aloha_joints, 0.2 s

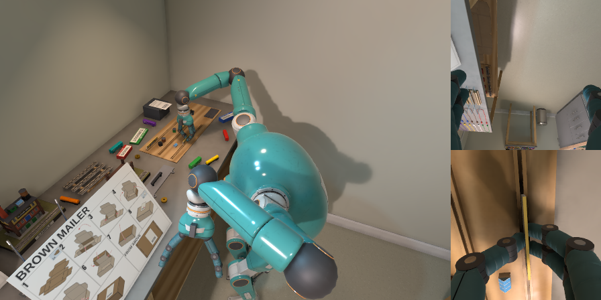R joints 97 117 -77 123 -73 80 55, 355 -418 28, -8 3 -100, -90 44 9, 0, tips 0 -7 145, 12 7 146, -12 7 146. L joints 57 129 3 138 -64 104 -145, 299 381 207, 12 47 -88, -96 27 1, 126, tips 0 75 145, 12 -74 147, -12 -74 147. Torso joints 388. Base. Camera 273 717 866, -9 -77 -63, -100 6 6
[0.996, 2.249, 0.051, 2.404, -1.109, 1.817, -2.526, 1.00, 0.000, 0.075, 0.145, 0.012, -0.074, 0.147, -0.012, -0.074, 0.147, 1.696, 2.035, -1.350, 2.152, -1.270, 1.389, 0.952, 0.00, 0.000, -0.007, 0.145, 0.012, 0.007, 0.146, -0.012, 0.007, 0.146, 0.388, 0.000, 0.000, 0.000]

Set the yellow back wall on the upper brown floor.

[0.998, 2.248, 0.050, 2.404, -1.109, 1.818, -2.525, 1.00, 0.000, 0.075, 0.145, 0.012, -0.074, 0.147, -0.012, -0.074, 0.147, 1.717, 2.043, -1.312, 2.144, -1.240, 1.442, 0.943, 0.00, 0.000, 0.019, 0.128, 0.012, -0.014, 0.135, -0.012, -0.013, 0.135, 0.388, 0.000, 0.000, 0.000]
